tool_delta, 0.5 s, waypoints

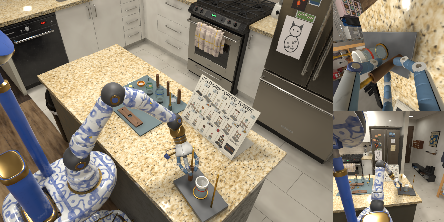R 110 1067 729, 30 79 -53, 8 53 84, 31, tips 0 -25 147, 21 9 146, -21 9 147. Base. Camera 1163, 0 68 73, 100 0 0

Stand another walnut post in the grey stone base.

R505495470500500500515t500494500i506505501m494506500 B500500500
